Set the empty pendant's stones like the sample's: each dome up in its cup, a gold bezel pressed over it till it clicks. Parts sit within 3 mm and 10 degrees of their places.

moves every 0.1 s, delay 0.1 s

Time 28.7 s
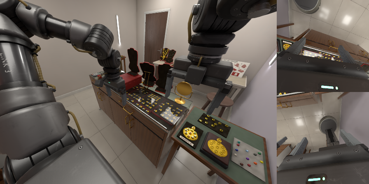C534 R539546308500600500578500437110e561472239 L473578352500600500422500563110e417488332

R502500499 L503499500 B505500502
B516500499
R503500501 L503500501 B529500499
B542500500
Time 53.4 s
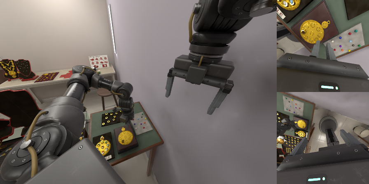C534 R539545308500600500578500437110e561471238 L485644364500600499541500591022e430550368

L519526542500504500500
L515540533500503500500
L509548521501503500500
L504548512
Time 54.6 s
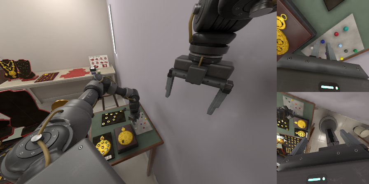C534 R539545308500600500578500437110e561471239 L495670384500600500548500588022e447564371

L500511500
L500506501
L500503500
hold
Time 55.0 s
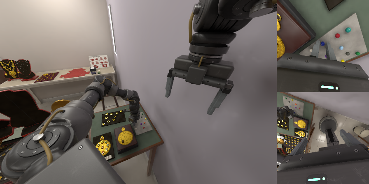C534 R539545308500600500578500437110e561471239 L495674384500600500548500588022e448567370

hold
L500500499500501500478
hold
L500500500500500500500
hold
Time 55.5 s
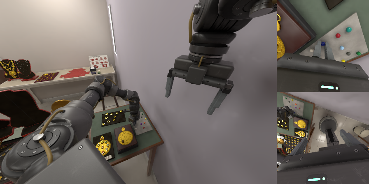C534 R539545308500600500578500437110e561471239 L495674384500600500549500587012e448567371

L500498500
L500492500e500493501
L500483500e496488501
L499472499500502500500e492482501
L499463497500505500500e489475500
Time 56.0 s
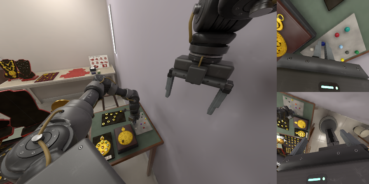C534 R539545308500600500578500437110e561471239 L495671384500600500549500587012e448564371

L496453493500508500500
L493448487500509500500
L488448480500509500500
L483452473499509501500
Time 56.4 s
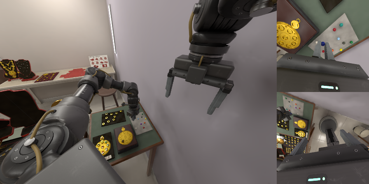C534 R539545308500600500578500437110e561471239 L493653382500600501557499582013e441553370

L478461465499509501500
L474472458499509500500e469485490
L471489453500509500500
L470505453499509501500
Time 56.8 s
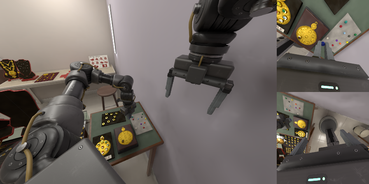C534 R539545308500600500578500437110e561471239 L484636368500600501567499574012e428545367

L473522456499509501500
L477535463499509500500
L484543474499509500500
L490544484500508500500e502525501
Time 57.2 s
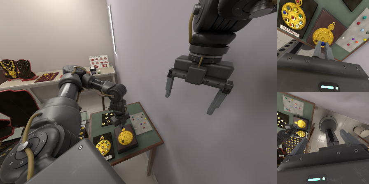C534 R539546308500600500578500437110e561472239 L473644351500600500576500565012e420551365

L495535492500506500500e504518502
L499523496500504500500
L500511499
hold
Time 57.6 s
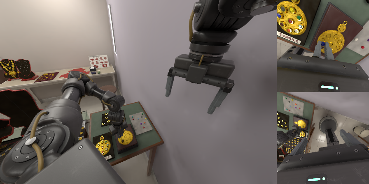C534 R539545308500600500578500437110e561471238 L470658346500600500582500557012e422558365

L500500500
hold
hold
L500505500
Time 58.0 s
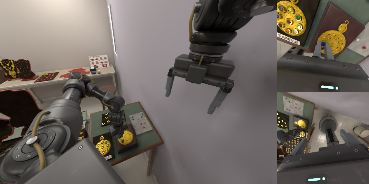C534 R539545308500600500578500437110e561471239 L470659346500600500582500557012e422559365

L500510500
L500511500
L501508499
L500505499
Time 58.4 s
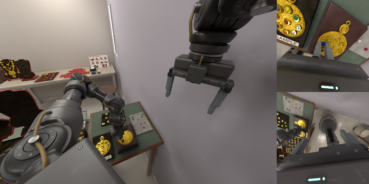C534 R539545308500600500578500437110e561471239 L470662346500600500582500557012e422561366

L500502500500500499510
L500501500500500499506
hold
hold
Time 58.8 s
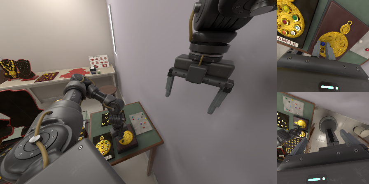C534 R539545308500600500578500437110e561471239 L470664346500600500582500557022e422562365

hold
hold
hold
hold
L500493500
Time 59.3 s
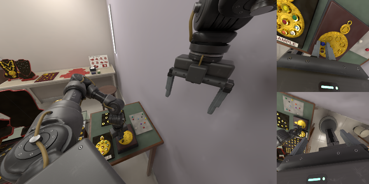C534 R539545308500600500578500437110e561471239 L470664346500600500582500557018e422562365

L499486502500500500511
L493485514
L486488527
L480493540e474490488
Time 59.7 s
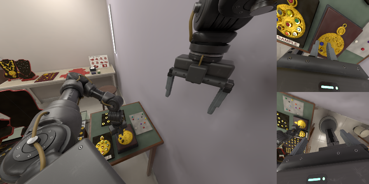C534 R539545308500600500578500437110e560471239 L468659350500600500582500557029e419559364

L476497548
L474502553
L474506553
L475510551
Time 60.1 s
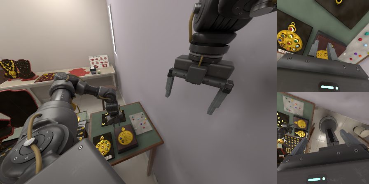C534 R539545308500600500578500437110e561471239 L459658370501600499582500557029e409557360

L475513549
L477517546501500501500
L480520541
L487519529
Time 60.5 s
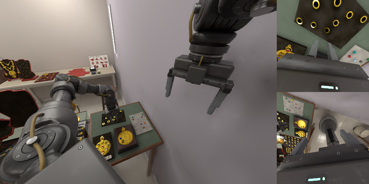C534 R539545308500600500578500437110e561471239 L449664390500600499582500557029e409559360

L492515516
L497509506
hold
hold
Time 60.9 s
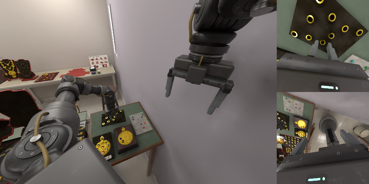C534 R539545308500600500578500437110e561471238 L446670396500600500582500557029e413562361

hold
hold
L500506500
L500511500
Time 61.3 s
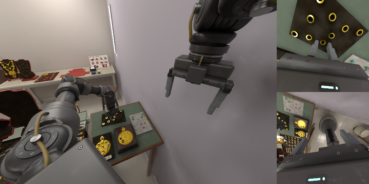C534 R539545308500600500578500437110e561471239 L446670396500600500582500557029e413562361

L500510500
L500505500
L500502500
hold
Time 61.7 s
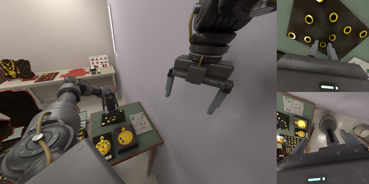C534 R539545308500600500578500437110e561471239 L446674396500600500582500557029e414564362

hold
L500499499500500500471
hold
L500500500
hold
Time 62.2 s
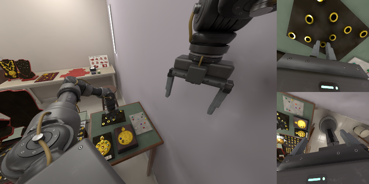C534 R539545308500600500578500437110e561471239 L446674396500600500582500557020e414564362

L500499500
L500492500
L501484498
L506478488
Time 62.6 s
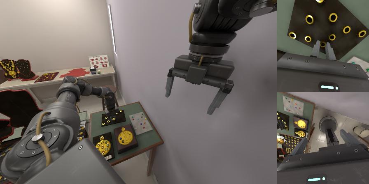C534 R539545308500600500578500437110e561471239 L446672396500600500582500557020e414563362

L512475477
L518475465
L522477455
L525481450
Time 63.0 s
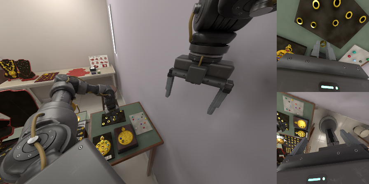C534 R539545308500600500578500437110e561471239 L451662385500600500582500557020e408559359

L525485448
L526489447
L527493447e517498510
L525497450
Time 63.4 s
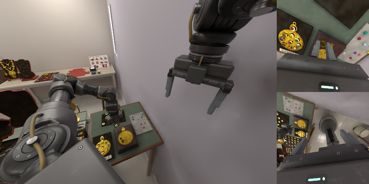C534 R539545308500600500578500437110e561471239 L462656364500600501582500557020e408558359

L523501455
L517505466
L511506478
L505504489
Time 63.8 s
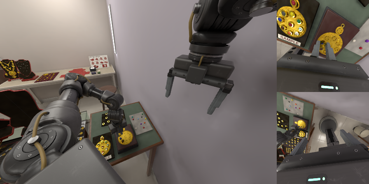C534 R539545308500600500578500437110e560471239 L470657348500600500582500557020e417559364

L501502496
hold
hold
hold
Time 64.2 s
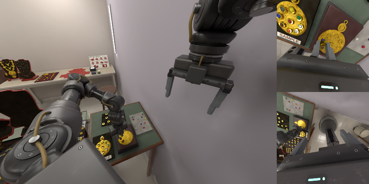C534 R539545308500600500578500437110e561471239 L470657346500600500582500557020e420560365

L501507500
L500514500
L500514500
L500510500
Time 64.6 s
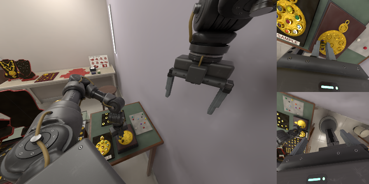C534 R539545308500600500578500437110e561471239 L470661346500600500582500557020e420562365

L500506500
L500503500500500500510
L500501500500500500505
hold
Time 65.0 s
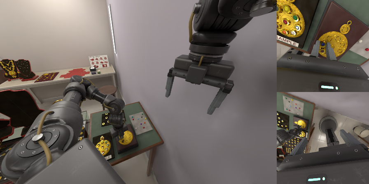C534 R539545308500600500578500437110e561471239 L470663346500600500582500557029e421564365

hold
L500499500
L500494500
L500489500
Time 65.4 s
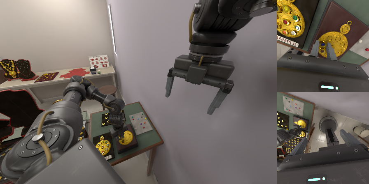C534 R539545308500600500578500437110e561471239 L470663346500600500582500557025e421564365

L500490500
L500496499500500500488
hold
L501503500
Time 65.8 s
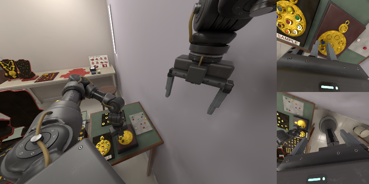C534 R539545308500600500578500437110e561471239 L470660346500600500582500557021e420562365

L501505500
L500506500
L500507499
L500508499
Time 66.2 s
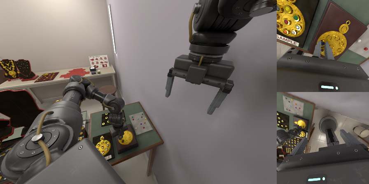C534 R539545308500600500578500437110e561471239 L470662346500600500582500557013e421563365

L500512499e504504501
L500515500
hold
hold
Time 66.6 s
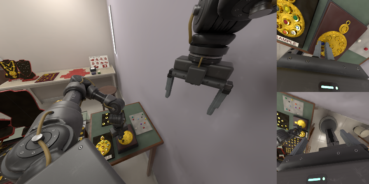C534 R539546308500600500578500437110e561472240 L471663347500600501582500557013e421564366

hold
hold
hold
L500506500
L500498500
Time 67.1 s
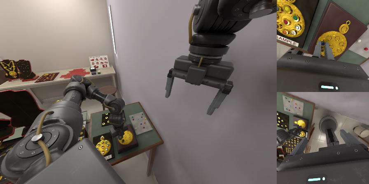C534 R539546308500600500578500437110e561472240 L471663347500600501582500557013e421563366

L500490500
L502484502500500499509
L507483510
L514486522
